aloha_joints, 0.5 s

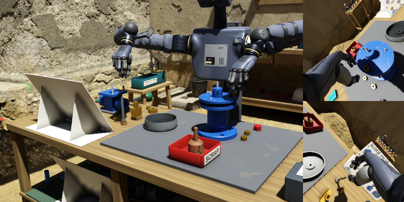R joints 111 66 -94 111 -101 72 -138, 541 -291 247, 1 1 -100, 100 9 1, 22, tips 15 29 124, 24 65 125, 6 65 125, -10 40 66, -22 39 60. L joints 129 60 -123 115 89 -51 32, 523 220 214, 1 0 -100, -91 42 -1, 34, tips 15 -23 124, 24 -72 125, 6 -71 125, -10 -40 65, -21 -39 59. Torso joints 677. Camera 1776 532 536, -84 -47 -27, -48 88 -5
[2.253, 1.039, -2.140, 2.015, 1.549, -0.891, 0.560, 0.35, 0.015, -0.023, 0.124, 0.024, -0.072, 0.125, 0.006, -0.071, 0.125, -0.010, -0.040, 0.065, -0.021, -0.039, 0.059, 1.937, 1.155, -1.649, 1.937, -1.764, 1.260, -2.403, 0.23, 0.015, 0.029, 0.124, 0.024, 0.065, 0.125, 0.006, 0.065, 0.125, -0.010, 0.040, 0.066, -0.022, 0.039, 0.060, 0.677]

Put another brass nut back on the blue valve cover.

[1.977, 1.087, -2.166, 1.878, 1.538, -0.662, 0.231, 0.36, 0.015, -0.023, 0.124, 0.024, -0.072, 0.125, 0.006, -0.072, 0.125, -0.010, -0.040, 0.066, -0.021, -0.039, 0.059, 1.938, 1.154, -1.649, 1.937, -1.764, 1.260, -2.402, 0.23, 0.015, 0.028, 0.124, 0.024, 0.065, 0.126, 0.006, 0.066, 0.125, -0.010, 0.040, 0.065, -0.021, 0.039, 0.060, 0.677]
